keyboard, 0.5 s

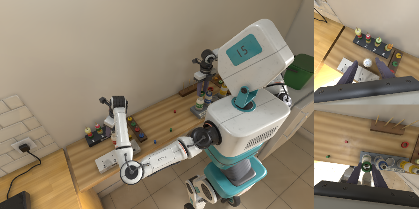R 249 774 860, 0 100 0, 84 0 53, 39. L -286 793 604, -34 93 14, 39 0 92, 69. Base. Camera 921, -3 71 70, 100 4 0

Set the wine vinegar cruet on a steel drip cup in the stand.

R> x10 L> a1 f13 x27
